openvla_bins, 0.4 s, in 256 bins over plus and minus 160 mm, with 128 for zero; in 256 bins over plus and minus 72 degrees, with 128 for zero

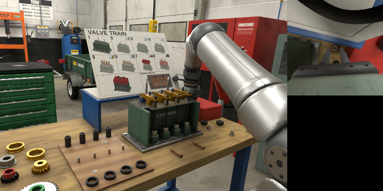R 213 74 1017, -4 97 26, 60 -19 78, 30. Base. Camera 366, 4 -97 -26

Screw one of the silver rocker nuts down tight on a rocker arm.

128 150 134 128 128 128 70 128 128 128
